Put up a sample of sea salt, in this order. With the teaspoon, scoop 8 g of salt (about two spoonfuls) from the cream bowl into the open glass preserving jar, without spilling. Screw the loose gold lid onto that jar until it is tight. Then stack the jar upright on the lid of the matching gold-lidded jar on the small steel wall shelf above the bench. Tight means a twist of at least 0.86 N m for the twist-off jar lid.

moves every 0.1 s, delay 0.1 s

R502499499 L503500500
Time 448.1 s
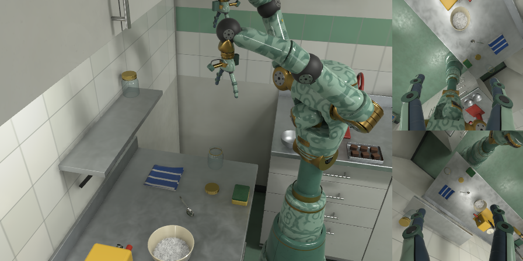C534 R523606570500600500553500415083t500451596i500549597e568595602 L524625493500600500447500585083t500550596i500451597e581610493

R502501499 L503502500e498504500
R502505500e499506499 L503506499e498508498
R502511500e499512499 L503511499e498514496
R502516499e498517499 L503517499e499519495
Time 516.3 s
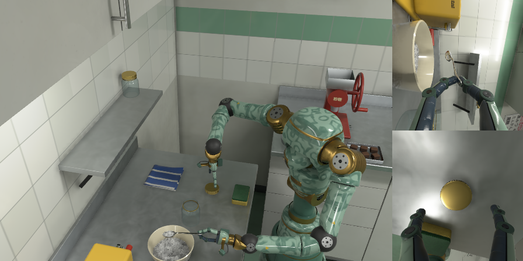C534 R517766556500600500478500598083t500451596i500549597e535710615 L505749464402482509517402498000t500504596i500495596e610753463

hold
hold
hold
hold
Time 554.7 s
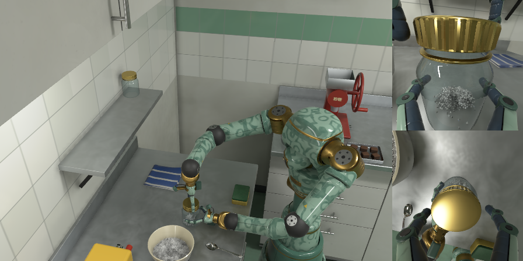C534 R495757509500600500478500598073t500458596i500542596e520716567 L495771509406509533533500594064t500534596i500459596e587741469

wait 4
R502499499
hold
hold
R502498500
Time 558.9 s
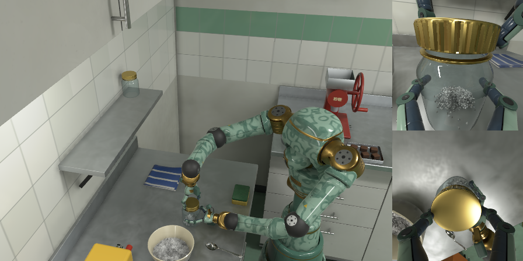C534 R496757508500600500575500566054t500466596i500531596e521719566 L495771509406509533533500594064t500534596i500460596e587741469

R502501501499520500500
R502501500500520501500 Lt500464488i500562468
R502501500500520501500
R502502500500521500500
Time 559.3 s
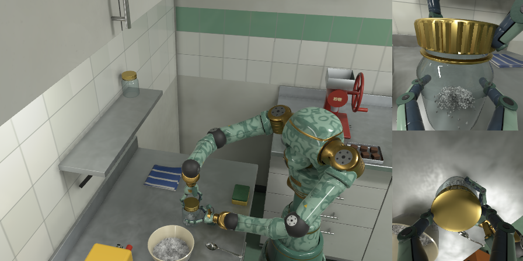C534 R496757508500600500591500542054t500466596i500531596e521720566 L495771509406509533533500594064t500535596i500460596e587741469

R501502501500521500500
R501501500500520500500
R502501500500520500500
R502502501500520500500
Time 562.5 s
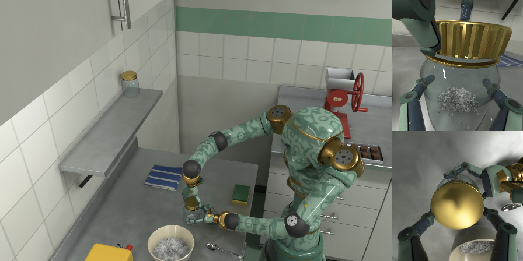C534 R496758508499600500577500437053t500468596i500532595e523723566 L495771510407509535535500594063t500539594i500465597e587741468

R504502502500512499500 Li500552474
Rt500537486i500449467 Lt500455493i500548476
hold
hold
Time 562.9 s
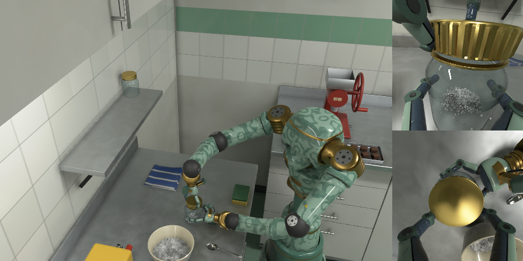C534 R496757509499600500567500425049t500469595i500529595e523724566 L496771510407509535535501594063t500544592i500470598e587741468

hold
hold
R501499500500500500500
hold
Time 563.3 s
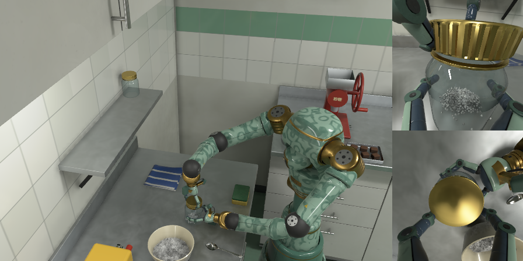C534 R496757509499600500567500425049t500470595i500529595e523724566 L496771510407509535535501594063t500544592i500470598e587741468

hold
L500499498
R502499500500500500500 Lt500454492
hold
hold
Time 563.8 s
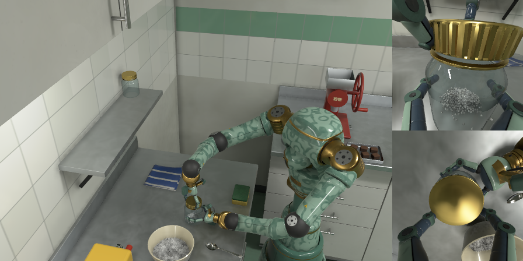C534 R495757508499600500567501426048t500470595i500529595e523723565 L495771510407509534535501594063t500543592i500470598e587741469

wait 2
Rt500520496i500468490
Rt500501500i500500501
Rt500498500i500502500
Rt500496500i500503500
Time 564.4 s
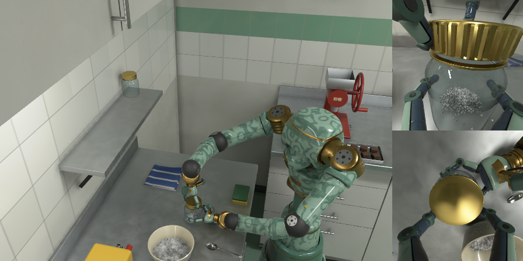C534 R495757508499600500567501426050t500469595i500530596e523723565 L495771510406509534534501594063t500543592i500470598e587741469

Rt500491500i500508500 Lt500453492i500547475
Rt500482500i500520500
Rt500483500i500520499 Lt500452490
Rt500491500i500510499
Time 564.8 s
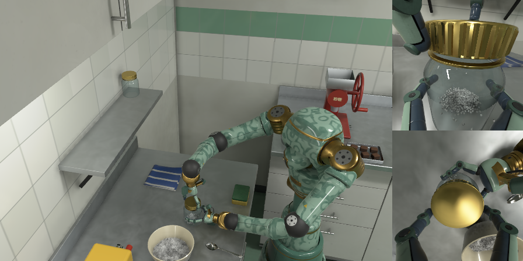C534 R495757508499600500567501426072t500458596i500541597e523723565 L495771509406509534534500594063t500542593i500468598e587741469

Rt500499500i500499500 Lt500453490i500549474
Rt500502501
R503500501
R505502502500501499500
R505500502
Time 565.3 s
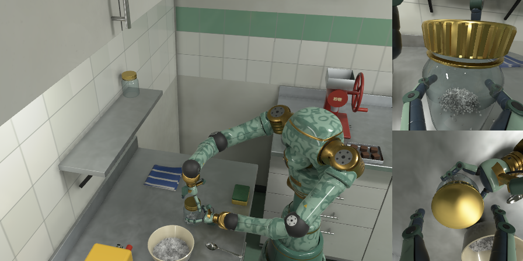C534 R496757509499600500567500426083t500450596i500549596e523724566 L495771509406509534534500594063t500541593i500468597e587741469

R504496501
R502489500
R501482500
R502478500500497500500e495485499
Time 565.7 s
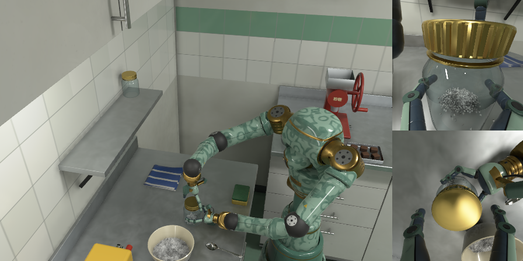C534 R497756509500600500566500425083t500450597i500549596e523723566 L495771509406509534534500594063t500541593i500468597e587741469

R502478500500492500500e494481500
R501482500500482500500e494480500
R501487499500470500500e496485499
R501492498501461500500e498490497
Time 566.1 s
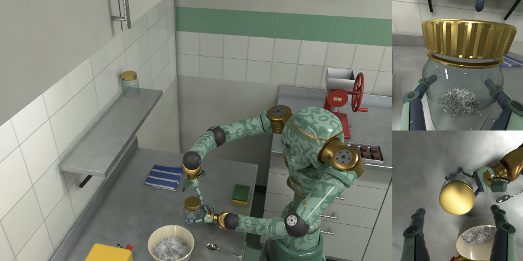C534 R497748509500600500576500435083t500450597i500549596e520716567 L495771509406509534534500594063t500541593i500468597e587741469

R501494498501457500500
R501495498500455500500
R502495499500454500500
R501495499500453501500
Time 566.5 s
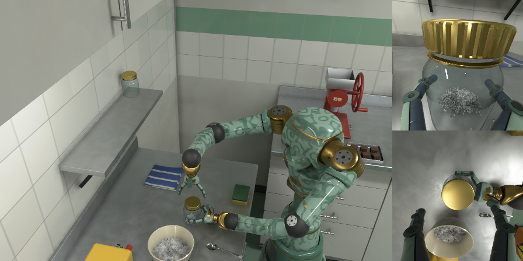C534 R496745508500600500600500491083t500450597i500549596e519713566 L495771509406509534534500594063t500541593i500468597e587741469

R501495498500454501500 Lt500452490i500549474
R502496498499454503500
R502497499496455506500
R502498501494456509500
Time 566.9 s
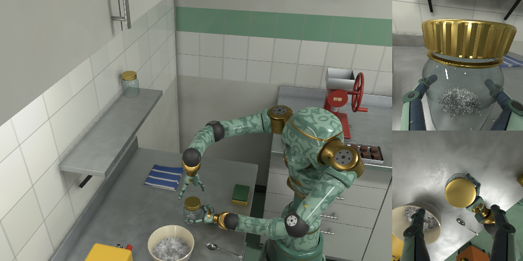C534 R496743507499600499583502556083t500450597i500549596e519711567 L495771509406509534534500594063t500541593i500468597e587741469

R502499501491456511500
R502499501490456512500
R502499501489457512500e504509522
R502499501489457512500
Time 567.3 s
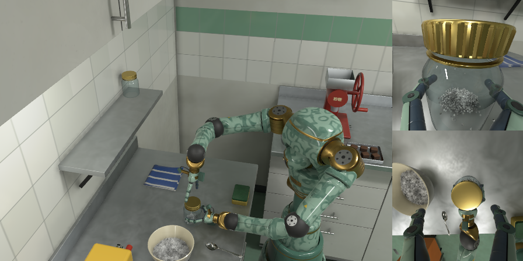C534 R496743508489598482530520593083t500450597i500549596e519711575 L495771509406509534534500594063t500541593i500467597e587741469

R501500501489457513500
R501500502488461514500
R502502503487467516500
R502503503485474520500
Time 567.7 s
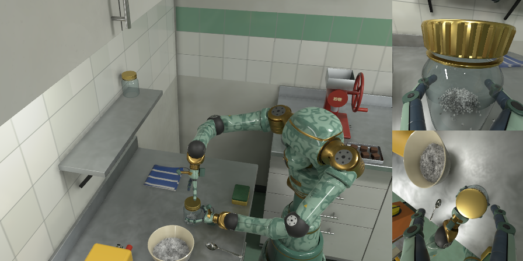C534 R496743508490591459467536587083t500450597i500549596e521714585 L495771509406509534534500594063t500541593i500467597e587741469

R503505504482481522500
R503506505480486523500
R503506505480487523500
R503506504479488523500
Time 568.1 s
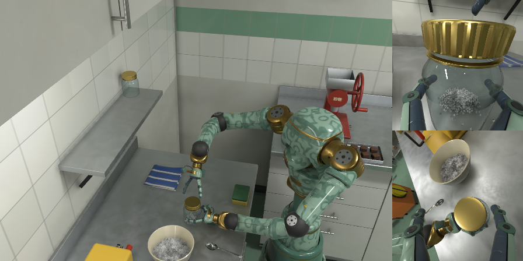C534 R496745509481572433431539561083t500450597i500549596e526718597 L495771509406509534534500594063t500541593i500467597e587741469

R503506504479488523500
R503505504481488520500
R502504503485491516500
R501503501488494514500
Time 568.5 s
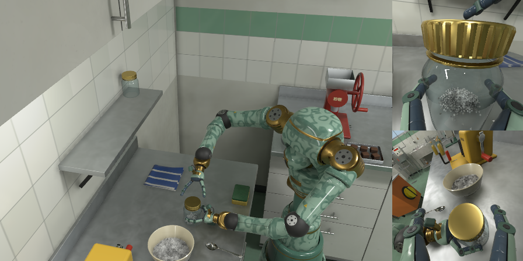C534 R497748511478541411411529536083t500450597i500549596e532721606 L495771509406509534534500594063t500541593i500467597e587741469

R501503500489494514500
R502504501486492516500
R501504503484490518500
R501504505485492516500e531552475
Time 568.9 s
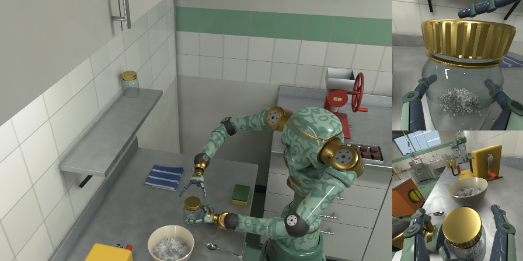C534 R497749511481519404404516522083t500450597i500549596e539734606 L495771509406509534534500594063t500541593i500467597e587741469

R501503504489495512500e523536475
R501501502494497507500e512519483
hold
R502499500500500501500
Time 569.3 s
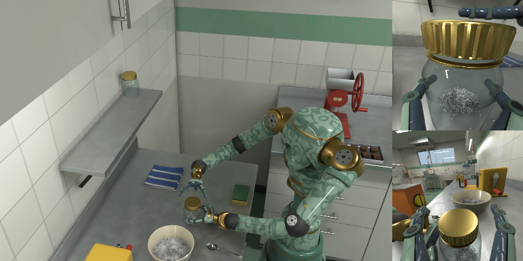C534 R497751513488499401401502512083t500450597i500549596e550750597 L495771509406509534534500594063t500541593i500467597e587741469

hold
Rt500502500i500498501
R502501499t500505500i500494501
R502503499501502501500i500494500
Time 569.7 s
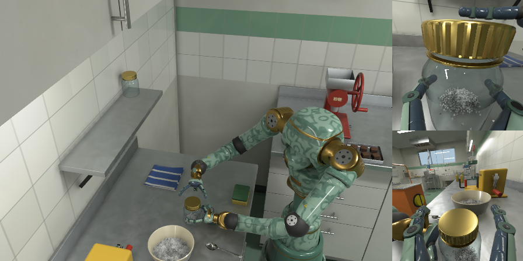C534 R497751513488499401401501512083t500451597i500549596e550750597 L495771509406509534534500594063t500541593i500467597e587741469

R503507499501504501500t500504500e507507495
R504510499501506501500i500497501e512511493
R504511498501506501500t500515502i500479502e511510492
R502510497501504500500t500502500i500497500e507508491
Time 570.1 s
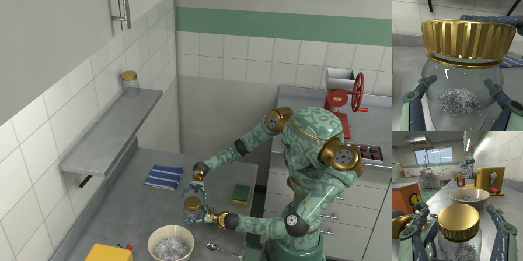C534 R498754513483500401401500517076t500456597i500543597e553753596 L495771509406509534534500594063t500541593i500467597e587741469

R501507494500502500500t500511501i500481500
R500504492t500493498i500509498
R500501491i500509498
R500500491t500492498i500511497
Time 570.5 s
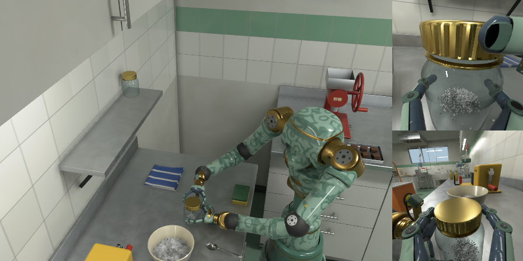C534 R497757511479500402402500521060t500464598i500535598e555756593 L495771509406509534534500594063t500540593i500467597e587741469

R499499492t500497499i500505498
R499498493i500501500
R500499494i500498501
R501499495
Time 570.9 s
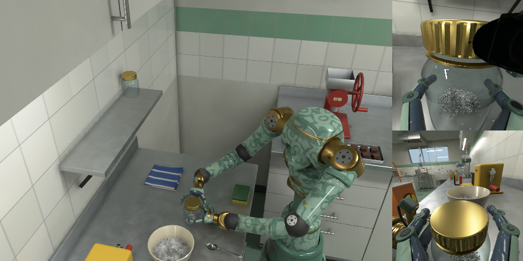C534 R497758507479500402402500521076t500457596i500544596e554756590 L495771509406509534534500594063t500540593i500467597e587741469

R501499496t500501500
hold
hold
R501499499t500502501i500498500
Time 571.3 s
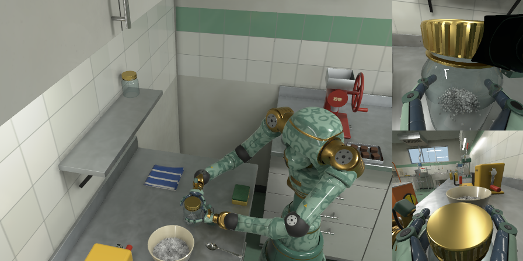C534 R496758505479500402402500521074t500457596i500542597e554756589 L495771509406509534534500594063t500540593i500467597e587741469

R501499497t500505501i500495500
R501499497t500505500
R501499498i500495500
Ri500495500
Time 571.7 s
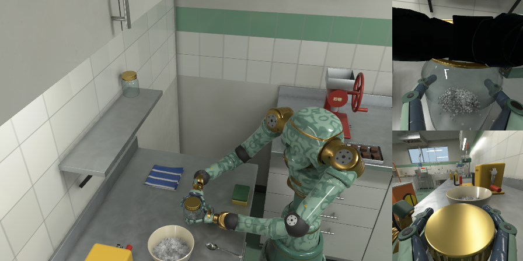C534 R496758505479500402402500521065t500462597i500538597e553756588 L495771509406509534534500594063t500540593i500467597e587741469

R501499499t500501500i500495500
Rt500497500i500495500
Ri500495500
Ri500495500
Ri500499500
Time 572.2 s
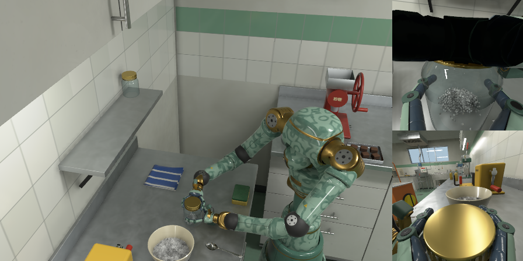C534 R496758504479500402402500521060t500461596i500531597e553756588 L495771509406509534534500594063t500540593i500467597e587741469

Rt500513500i500485498
Rt500529497i500466489
Rt500540488i500454473
Rt500536486i500456469
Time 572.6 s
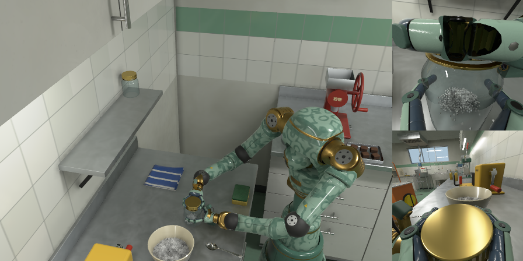C534 R496758504479500402402500521041t500471596i500523595e553756588 L495771509406509534534500594063t500540593i500467597e587741469

Rt500533487
Rt500531488i500458472
Ri500458473
R502499501500503500500
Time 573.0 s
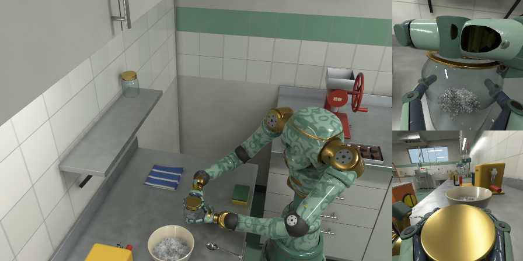C534 R496758504479500402402500521039t500473596i500522595e553756588 L495771509406509534534500594063t500540593i500467597e587741469

R501499501500506500500
R501499501501507500500
R501499501501508500500
R501499501500509500500
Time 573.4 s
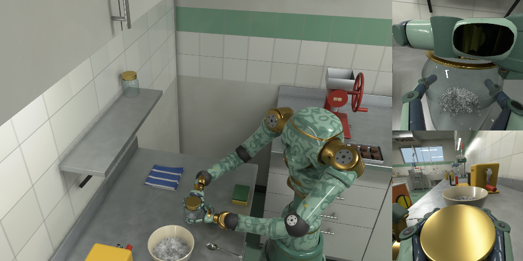C534 R496758504472501404404500528038t500473595i500522595e554756589 L495771509406509534534500594063t500541593i500467597e587741469

R501499501500509500500
R501499501500509500500
R501499501500509500500
R501499501500508500500
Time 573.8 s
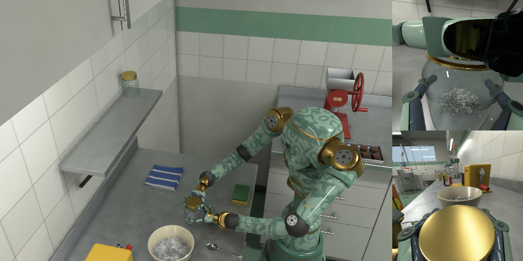C534 R495758504462501407407500538037t500472594i500520595e555756590 L495771510407509535536500593063t500541593i500468597e587741468

R500500501500507500500 Lt500451489i500548474
hold
R500500501500505500500
R501500502500505500500
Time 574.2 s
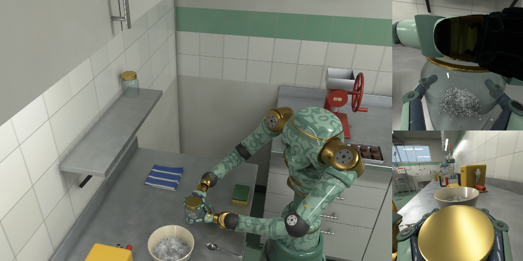C534 R495757504457501410410500543037t500472594i500520595e554755592 L495771510407509536536500593062t500541593i500468597e587741468

R501500501500505501500
R501499500499505501500
R501498499
R501499499499504500500
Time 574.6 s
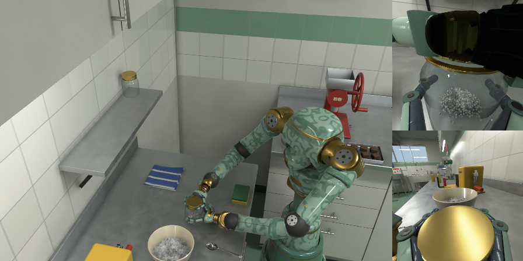C534 R495757504454500411411499546036t500472594i500519594e553754593 L495771509407509536536500593062t500541593i500469597e587741468

R500500500500505500500
R499502502500505499500
R498503505501506499500e485485507
R499502504501508500500e485486505
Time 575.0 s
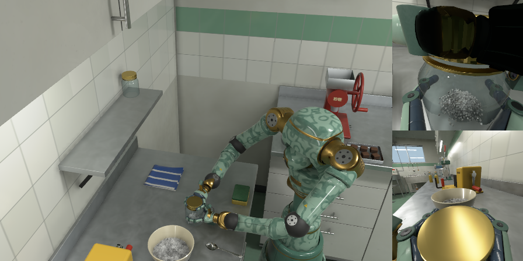C534 R495757504451500413413500549036t500472594i500519594e547749596 L495771509407509535535500594061t500541593i500470597e587741468

R499501503501509500500e488488502
Ri500462475
R500500502500504500500
hold
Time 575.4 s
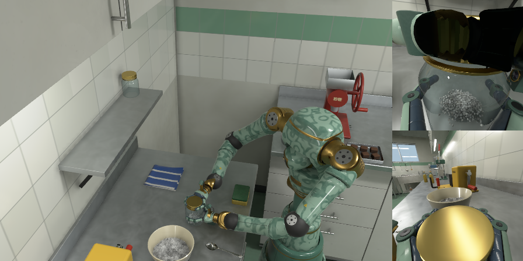C534 R495757505445501416416500555036t500471594i500518594e543745598 L495771510407509536536500593061t500542593i500470597e587740468

hold
hold
hold
hold
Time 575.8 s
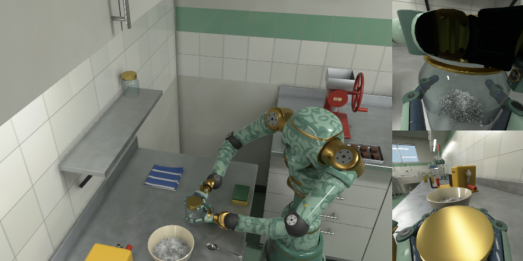C534 R495757505445501416416500555036t500471594i500518594e543745598 L495771510407509536536500593061t500542593i500470597e587740468

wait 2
R500500501500506501500
R499500501500509501500
R499500501501510501500e495498496
R499500502501510501500
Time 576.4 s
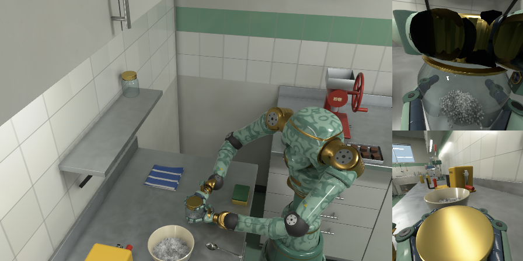C534 R495757505440500420420501560036t500471594i500518594e543745597 L495771510407510536536500593060t500541593i500470597e587740468

R499500502500511501500e496499495
R499500501500510501500
R499500501501507501500 Lt500454491
R500500501501505501500
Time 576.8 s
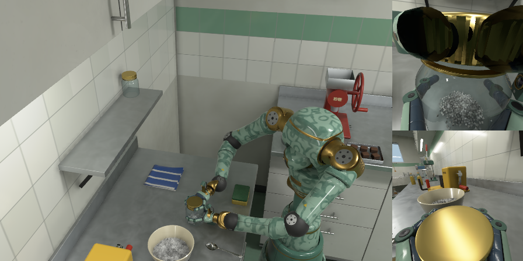C534 R494757505433500426426501567036t500471594i500517594e541744596 L495771510407510536537500593059t500539593i500470597e587740468

hold
hold
hold
R501499500500500500500
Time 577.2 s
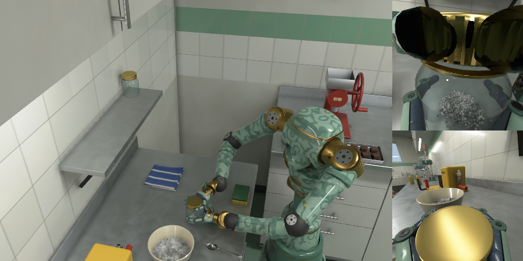C534 R494757505432501427427501568036t500471594i500517594e541744596 L495771510407510537537500593059t500539593i500470597e587740468

hold
R501499500
hold
R501499500500500500500
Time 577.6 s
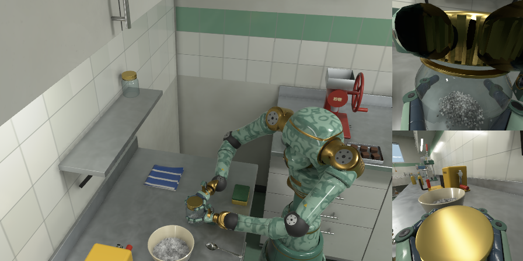C534 R494757505434501425425502566036t500471594i500518594e541743596 L495771510407509536536500593059t500539593i500470597e587740468

R501499500
hold
hold
Rt500525495i500471484
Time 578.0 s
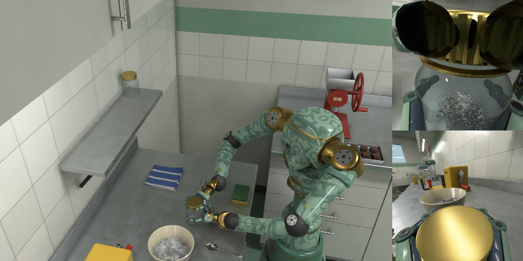C534 R495757505435501424424502565036t500471594i500518594e541743597 L495771510407509536536500593058t500539593i500470597e587741468

Rt500508500i500490498
Rt500499500i500501500
Rt500497500i500502500
Rt500497500i500505500
Rt500488502i500521501
